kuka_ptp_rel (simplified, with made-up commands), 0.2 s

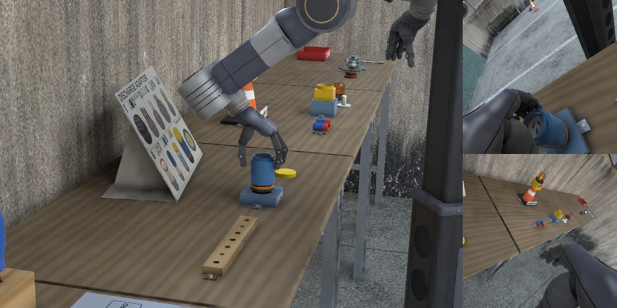R joints 43 66 -66 112 43 -98 49, 494 -162 1191, 0 0 -100, 100 0 0, 96, tips 15 -12 123, 21 106 124, 4 106 125, -13 107 122, -28 104 102. L joints 58 52 -84 72 89 -90 -101, 420 231 959, 0 0 -100, 40 92 0, 67, tips 15 -6 124, 21 -88 125, 4 -88 125, -12 -88 122, -27 -88 109. Torso joints 751. Base. Camera -1304 765 1494, 93 -25 -27, -25 -97 1

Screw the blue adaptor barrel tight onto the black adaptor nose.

R: PTP_REL {A1 -0.07, A2 0.04, A3 0.01, A4 -0.08, A5 0.01, A6 0.00, A7 0.01}
L: PTP_REL {A1 10.34, A2 -4.93, A3 -1.71, A4 8.55, A5 -5.19, A6 8.75, A7 17.26}
L: GRIP(66.4)
